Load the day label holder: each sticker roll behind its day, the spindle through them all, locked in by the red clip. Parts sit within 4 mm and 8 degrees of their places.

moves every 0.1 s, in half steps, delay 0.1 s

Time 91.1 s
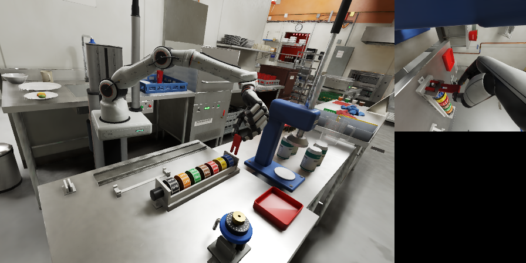C524 R552571415445565447566495425014t523542677i522592678m510563592r486560582l469558574e462517496

R490506495
R490502495499500498500m499500500l501500500
R492504497i501494498r500500501
R494508500
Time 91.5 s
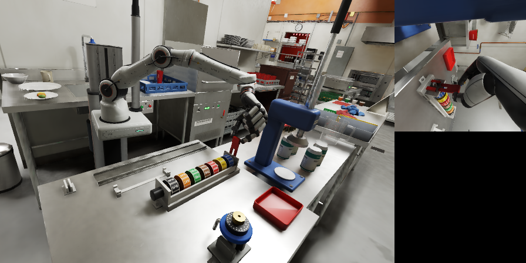C524 R551573414445565447566495425014t522542677i521591678m509563591r485560581l469559574e462516496

R497512500
R498510501502500499500
R500504503503500497500
R500500503
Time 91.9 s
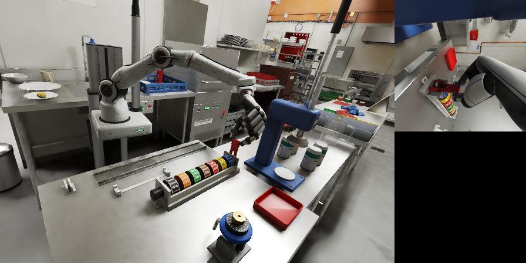C524 R551575414445566448566495425014t522542677i522591678m509563592r486560582l470558574e462516496

R497500503
R497500503500500497500
hold
hold
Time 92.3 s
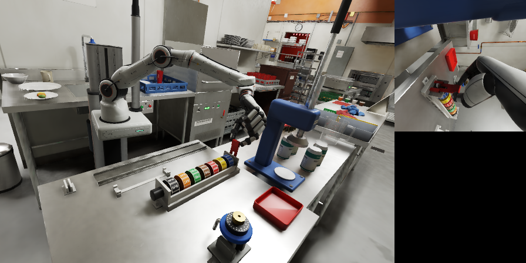C524 R551576414446566448566494425014t522542677i522591678m509563592r486560582l470558574e462516496

R497500500
hold
hold
R496500501
R496504501
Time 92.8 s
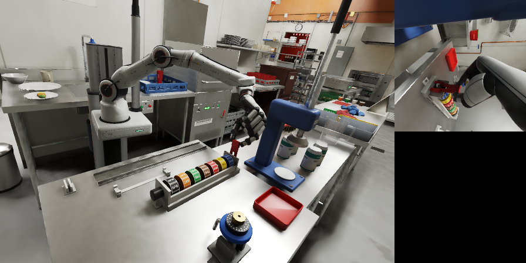C524 R551576414446566448566494425014t522542677i522591678m509563592r486560582l470558574e462516496

R497508500502500499500
R497512500
R493516498505500496500
R490518495505500493500
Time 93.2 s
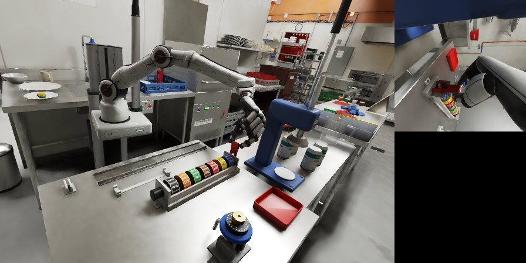C524 R551579414447567449566495425014t522542677i522591678m509563592r486560582l470558574e461516495

R490518495505500493500t500507499m500500501
R493520498t500506499
R496512498
R496504498502500499500
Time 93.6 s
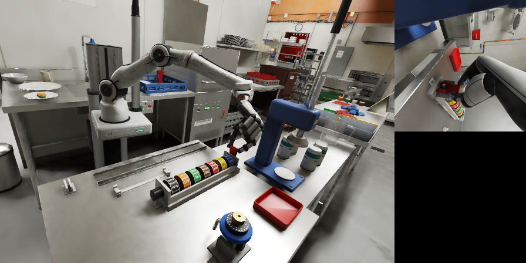C524 R550584413449570451566495425014t522542677i522591678m509563592r486560582l470558574e460515495

hold
hold
Rt502507498i501493498r500500499
Rt502508498i501492498m500501498r500501498l500501499
Rt502509498i501491498
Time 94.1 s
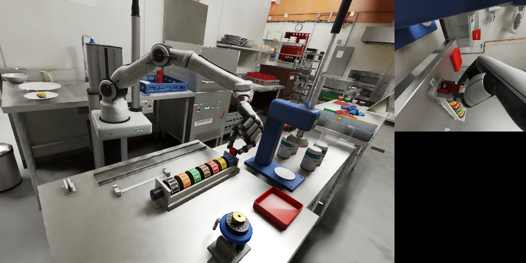C524 R550584413449571451566495425014t522542677i522591677m509563592r486560582l470558574e460515495

Rt501511498i501490498m500501498r500501498l500501499
Rt501508498i501492498
Rt500503499i500497499r500499500
Rt500499500i500501500m500500501r500500501
Rt500498500r500500501
Rt500498500i500502500
Rt500497500i500502500l500499501
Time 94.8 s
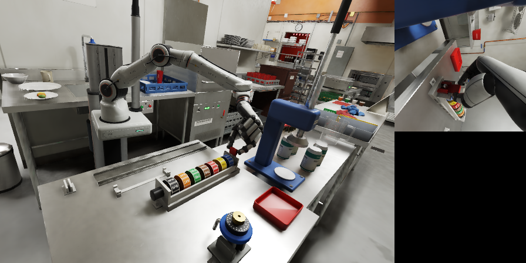C524 R550584413449571451566495425017t522541677i521593678m509564591r486561581l469559573e460515495

Ri500503500
Rt500496500m500498504r500499503l500499502
Ri500501500m500498506l500500504
Rt500498500m500499504r500496506l501498507
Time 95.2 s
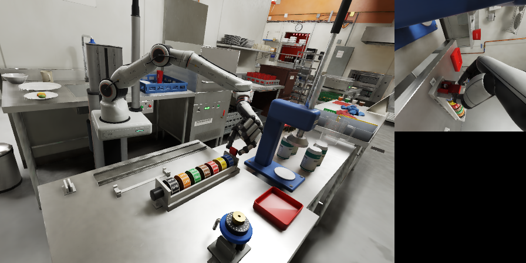C524 R550584413449571451566495425021t522537677i521596678m509563593r486560583l468558575e460514495

Rt500498500i500502500m500497506r500497506l501499505
R496484501t500492500i500508500m500498506r500498505
R496468501t500487500i500513500r500500503l500500502
R495444504t500487500i500513500m500500503r500500503l500500502
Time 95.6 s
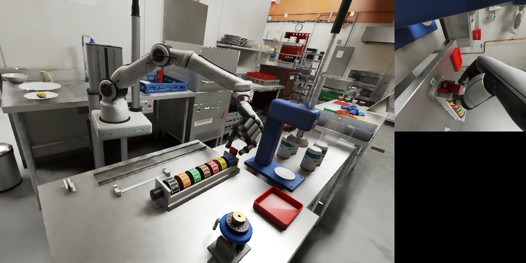C524 R550582413449571451566495425027t521532677i522601678m509560601r486557589l469557581e460514495

R489432509m500502504r500500503
R471430522r500500503l501499502
R453438535
R441446548
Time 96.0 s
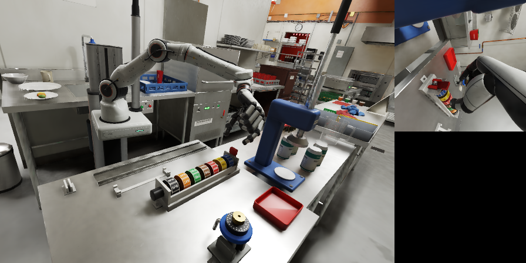C524 R546569416450571451566495425044t522521677i522612678m509561605r486557593l469556583e452505498

R433456557l501499501
R430462557
R435464553
R452474539
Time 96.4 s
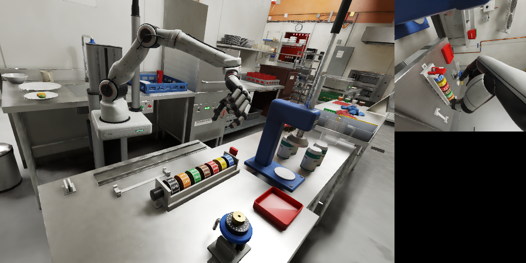C524 R532559428450571450566494425045t521521677i522612678m509562605r486557594l470555585e437492504

R470484523
R485494510
R494496505
hold
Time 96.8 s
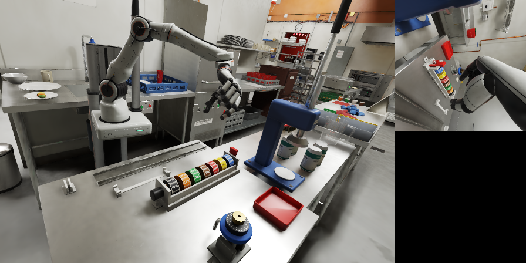C524 R526557432450571451566495425045t521521677i522612678m509562605r486557594l470555585e434490506

hold
hold
hold
hold
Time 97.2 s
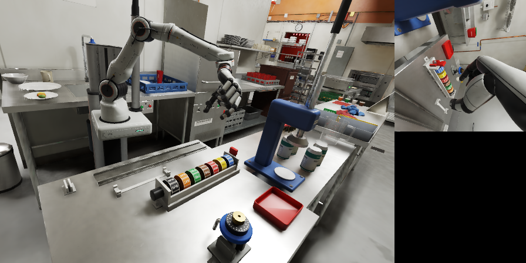C524 R526556433449571451566495425045t521521677i522612678m509562605r486557594l470555585e434490506

hold
hold
hold
hold
